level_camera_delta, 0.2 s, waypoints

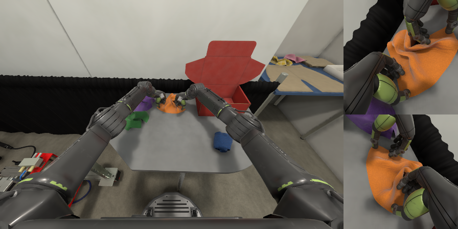R 58 558 573, 0 100 0, -60 0 80, 33, tips 15 23 124, 21 71 125, 4 70 125, -12 71 122, -28 74 109. L -75 561 597, 0 100 -1, -55 -1 -83, 33, tips 15 -23 125, 21 -71 125, 4 -71 125, -13 -72 122, -28 -74 109. Base. Head 0 48. Camera 1360, 0 74 67, 100 0 0

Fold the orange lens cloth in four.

R500504500500500500499t500500500i500500500m500500500r500500500l500500500 L499503500500500500501t500500500i500500500m500499500r500500500l500500500 B500500500
